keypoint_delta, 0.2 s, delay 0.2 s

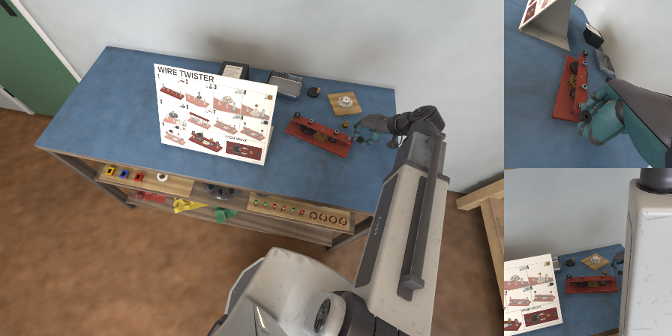R 396 731 489, 0 100 0, -62 0 78, 18, tips 15 31 121, 24 64 123, 6 65 122, -8 28 65, -17 31 57. Base. Head 34 63. Camera 1663, 0 89 45, 100 0 0

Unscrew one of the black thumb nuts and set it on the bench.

R512517487479500506524500493t501513495i499493498m500494498r500500499l500500501 B500500500
